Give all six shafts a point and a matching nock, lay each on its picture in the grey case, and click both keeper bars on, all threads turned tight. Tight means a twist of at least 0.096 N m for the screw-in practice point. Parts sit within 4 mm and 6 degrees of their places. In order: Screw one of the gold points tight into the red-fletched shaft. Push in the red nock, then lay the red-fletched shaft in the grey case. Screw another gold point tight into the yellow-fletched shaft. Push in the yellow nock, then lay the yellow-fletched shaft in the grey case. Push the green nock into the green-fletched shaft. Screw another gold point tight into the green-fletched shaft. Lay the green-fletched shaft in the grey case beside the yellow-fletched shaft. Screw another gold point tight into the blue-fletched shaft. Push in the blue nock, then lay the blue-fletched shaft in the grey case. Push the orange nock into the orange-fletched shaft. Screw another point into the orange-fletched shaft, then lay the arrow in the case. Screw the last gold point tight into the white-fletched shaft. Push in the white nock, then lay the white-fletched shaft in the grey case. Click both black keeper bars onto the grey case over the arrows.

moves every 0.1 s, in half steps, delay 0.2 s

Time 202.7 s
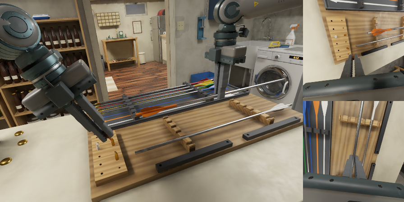C525 R557560389500600500534500406008e638481368 L471557338546587516582451529007e402478255

R535410492 L532386545535498408500
R535410492 L529386542535498410500
R535410492e519476480 L527390540532498413500
R535410490e517474480 L528402538530498421500
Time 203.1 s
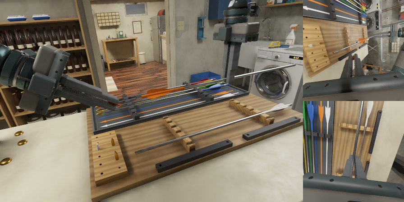C525 R563545388500600500534500406008e644477364 L477539346582549529547413517007e394501246

R533414492e513472481 L535424533522500437500
R531420491 L540448528515500456500
R525436492 L540470522508500475500
R518452494 L534486512
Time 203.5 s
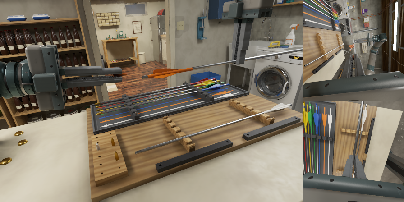C525 R568531387500600500534500406008e648473360 L482524352594508534508400503007e394523247

R510472494 L523494506
hold
hold
hold
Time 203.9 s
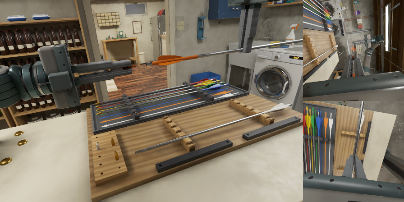C525 R571524386500600500534500406008e650471358 L487521355594500534500400500007e397529251

hold
L504498499
L510498502
L517498506
L524498510
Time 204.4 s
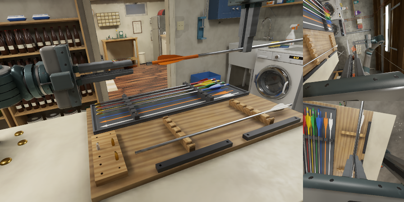C525 R571524386500600500534500406008e650471358 L488521355594500534500400500007e397529252

L527498509
L527498509
L525498506
L523498506
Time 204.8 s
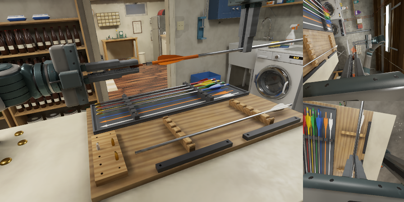C525 R571524386500600500534500406008e650471358 L491521357594500534500400500007e398529254

L521498505
L524498504
L524498504
L524498504
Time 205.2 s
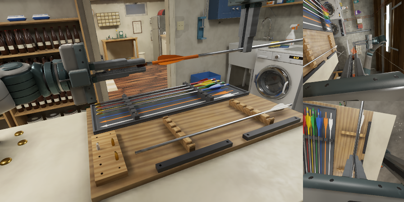C525 R571524386500600500534500406008e650471358 L495521359594500534500400500007e400529257

L522496503
hold
L509498496
L500498492
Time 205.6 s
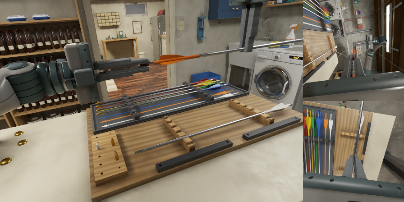C525 R572524387501600500534500406008e650471357 L497521360594500534500400500007e400529258

L494498490
L490498491
L492498492
hold
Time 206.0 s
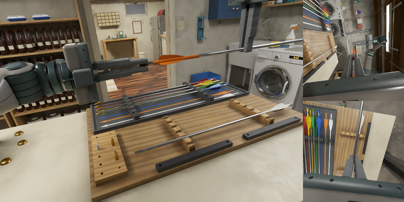C525 R571524386501600500534500406008e650471358 L496521359594500534500400500007e400529258

hold
hold
L497498497500500500512
hold
L499498498
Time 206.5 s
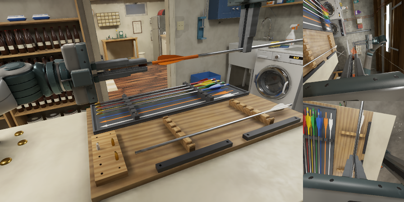C525 R571524386501600500534500406008e650471358 L496521359594500534500400500007e400529257

hold
R502498499 L497498495
R508498500 L489498493
R514498501500494500500 L476504490499500506505e492480492
